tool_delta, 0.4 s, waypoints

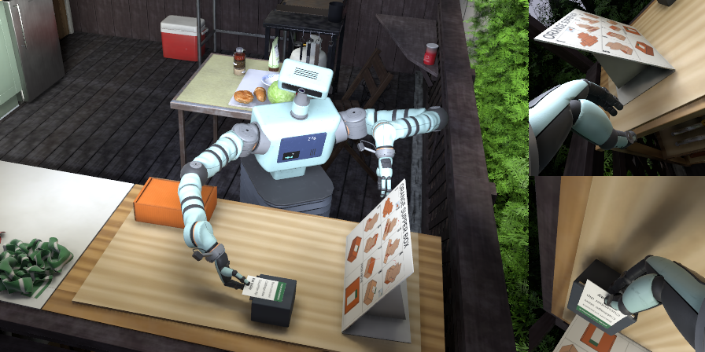R -7 1177 1173, 86 0 -51, 0 100 0, 0, tips 13 34 104, 17 42 105, 3 42 105. L 448 1133 1596, 1 100 -9, -10 9 99, 37, tips 12 -15 104, 18 -64 105, 4 -64 105. Base. Camera 1263, 2 56 83, 100 -4 0

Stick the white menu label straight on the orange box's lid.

R504458489500500500500t501512495i499492497m500496498 L500500500500501500499t500501500i500501500m500500500 B500500500
